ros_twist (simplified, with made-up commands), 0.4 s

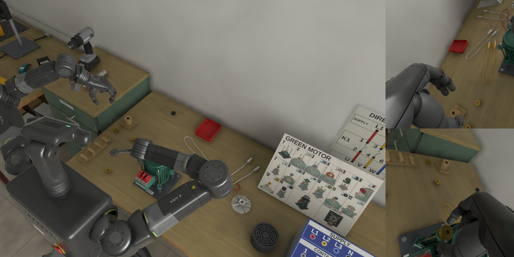R 363 14 195, 0 0 -100, 71 70 0, 20, tips 15 22 124, 15 71 125, 7 44 74, -10 40 66, -21 39 60. L 421 251 351, 1 0 -100, -81 58 0, 42, tips 15 -18 124, 24 -75 125, 6 -76 126, -10 -40 66, -21 -39 59. Base. Camera -146 -537 1225, 57 34 -75, 56 -83 5

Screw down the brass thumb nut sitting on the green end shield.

right_twist: {linear: {x: -0.002, y: -0.004, z: 0.000}, angular: {x: 0.00, y: 0.00, z: 0.00}}
right_gripper: {position: 0.020}
right_thumb: {thumb_x: 0.000, thumb_y: 0.000, thumb_z: 0.000}
right_index: {index_x: 0.000, index_y: 0.000, index_z: 0.000}
right_middle: {middle_x: 0.000, middle_y: 0.000, middle_z: 0.000}
right_ring: {ring_x: 0.000, ring_y: 0.000, ring_z: 0.000}
right_little: {little_x: 0.000, little_y: 0.000, little_z: 0.000}
left_twist: {linear: {x: 0.000, y: 0.000, z: 0.000}, angular: {x: 0.00, y: 0.00, z: 0.00}}
left_gripper: {position: 0.042}
left_thumb: {thumb_x: 0.000, thumb_y: 0.000, thumb_z: 0.000}
left_index: {index_x: 0.000, index_y: 0.000, index_z: 0.000}
left_middle: {middle_x: 0.000, middle_y: 0.000, middle_z: 0.000}
left_ring: {ring_x: 0.000, ring_y: 0.000, ring_z: 0.000}
left_little: {little_x: 0.000, little_y: 0.000, little_z: 0.000}
cmd_vel: {linear: {x: 0.000, y: 0.000}, angular: {z: 0.000}}
